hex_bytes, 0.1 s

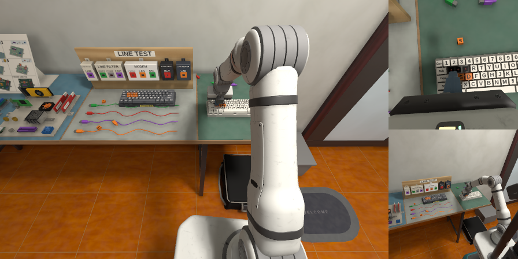R 115 591 688, 0 93 36, 100 0 0, 0. Base. Camera 635, 0 76 65, 100 0 0

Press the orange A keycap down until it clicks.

83D800789800800800FFB800800800
